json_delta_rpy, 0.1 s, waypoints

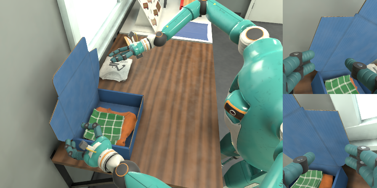R 652 -218 240, 87 42 -24, 32 -87 -38, 49, tips 0 -34 145, 12 33 146, -12 33 146. L 694 206 241, 77 -60 -24, -49 -78 38, 49, tips 0 34 145, 12 -33 147, -12 -33 147. Base. Camera 465 564 825, 5 -69 -72, -100 -8 1

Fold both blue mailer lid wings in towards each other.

{"right": {"position": {"x": 9.6, "y": -9.5, "z": 8.3}, "rotation": {"roll": -3.9, "pitch": -3.6, "yaw": 5.6}, "thumb": {"thumb_x": 0.0, "thumb_y": -0.3, "thumb_z": 0.0}, "index": {"index_x": 0.0, "index_y": 0.2, "index_z": 0.0}, "middle": {"middle_x": 0.0, "middle_y": 0.3, "middle_z": 0.0}}, "left": {"position": {"x": 11.9, "y": 8.5, "z": 7.3}, "rotation": {"roll": 3.1, "pitch": -4.6, "yaw": -5.1}, "thumb": {"thumb_x": 0.0, "thumb_y": 0.3, "thumb_z": 0.0}, "index": {"index_x": 0.0, "index_y": -0.3, "index_z": 0.0}, "middle": {"middle_x": 0.0, "middle_y": -0.2, "middle_z": 0.0}}, "base": {"forward": -0.1, "left": 0.0, "turn_left": 0.0}}
